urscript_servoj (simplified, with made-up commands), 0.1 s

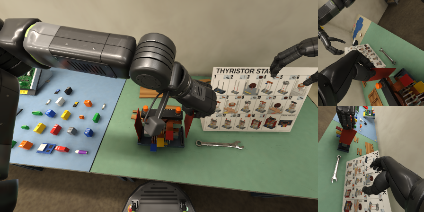R joints 105 80 -74 93 119 -89 -41, 408 -403 318, 0 0 -100, 50 87 0, 70, tips 15 4 124, 21 89 125, 4 89 126, -12 89 122, -27 91 108. L joints 111 19 -89 121 86 -50 1, 320 -107 251, 33 -7 -94, 20 98 0, 0, tips 16 -38 124, 22 -52 126, 4 -51 124, -13 -48 123, -27 -49 109. Torso joints 260. Base. Head 0 48. Camera 104 -3 563, 62 0 -79, 0 -100 0
right: servoj([1.8272, 1.4046, -1.2883, 1.6235, 2.0835, -1.5576, -0.7075])
right: rq_move(70)
right: set_thumb([0.015, 0.004, 0.124])
right: set_index([0.021, 0.089, 0.125])
right: set_middle([0.004, 0.089, 0.126])
right: set_ring([-0.012, 0.089, 0.122])
right: set_little([-0.027, 0.091, 0.108])
left: servoj([1.9338, 0.3265, -1.5617, 2.1055, 1.5077, -0.8685, 0.0216])
left: rq_move(255)
left: set_thumb([0.016, -0.038, 0.124])
left: set_index([0.022, -0.052, 0.126])
left: set_middle([0.004, -0.051, 0.124])
left: set_ring([-0.013, -0.048, 0.123])
left: set_little([-0.027, -0.049, 0.109])
set_torso([0.260])
set_base([0.000, 0.000, 0.0000])
set_head([-0.0002, 0.8369])

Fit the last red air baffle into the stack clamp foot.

right: servoj([1.8310, 1.4033, -1.2861, 1.6222, 2.0839, -1.5619, -0.7048])
right: set_ring([-0.012, 0.090, 0.122])
left: servoj([1.8970, 0.3228, -1.6122, 2.1270, 1.4202, -0.8351, 0.0449])
left: set_thumb([0.015, -0.053, 0.119])
left: set_index([0.020, -0.041, 0.121])
left: set_middle([0.004, -0.049, 0.123])
left: set_ring([-0.013, -0.046, 0.121])
left: set_little([-0.027, -0.050, 0.109])
set_torso([0.259])
set_base([0.000, 0.000, 0.0004])
set_head([0.0018, 0.8369])
